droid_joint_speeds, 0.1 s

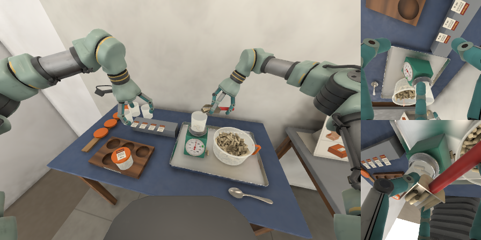R joints 108 32 -107 64 -80 92 -25, 617 -172 1029, 2 42 -91, -90 -38 -19, 88, tips 0 -11 147, 67 40 145, -53 42 145. L joints 108 40 -87 102 -118 114 62, 514 180 1068, 16 -7 -98, 80 60 9, 96, tips 0 56 146, 48 -28 146, -49 -28 146. Torso joints 324. Base. Head 0 40. Camera 112 0 1368, 76 0 -65, 0 -100 0

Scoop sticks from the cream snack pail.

[0.54, -0.46, -0.60, 0.45, -0.51, -0.12, 0.53, 0.48, 0.000, 0.000, 0.000, 0.000, 0.000, 0.000, 0.000, 0.000, 0.000, 0.01, 0.00, 0.00, 0.01, 0.00, 0.01, 0.00, 0.32, 0.000, 0.000, 0.000, 0.000, 0.000, 0.000, 0.000, 0.000, 0.000, -0.002, 0.000, 0.000, 0.00, 0.00, 0.00]
